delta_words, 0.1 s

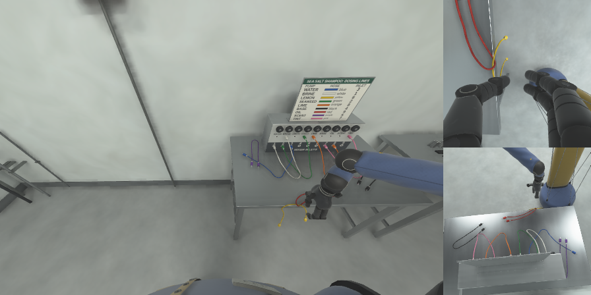R 456 761 342, 2 100 1, -3 1 -100, 28, tips 0 -26 176, 15 24 178, -15 25 178. Base. Camera 1749, 0 68 73, 100 1 0

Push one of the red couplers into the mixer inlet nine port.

R left 1 down 3 away 4 tipaway 0 open 1t500500500i500500500m500500500 B500500500
